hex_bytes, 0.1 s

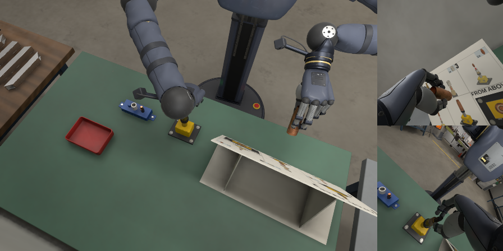R -11 668 401, 0 100 0, 26 0 97, 18, tips 16 30 124, 24 63 126, 6 63 126, -10 39 65, -21 38 58. L 289 587 312, -10 88 -46, 17 47 86, 20, tips 14 -27 124, 24 -63 125, 6 -62 125, -10 -43 56, -22 -42 51. Camera 830, 0 89 45, 100 0 0

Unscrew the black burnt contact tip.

7FF7F8804806807A7DCF28008008008008008008008008008008008007FA80C80F800800800800800800F3A800800800800800800800800800800800800800800800
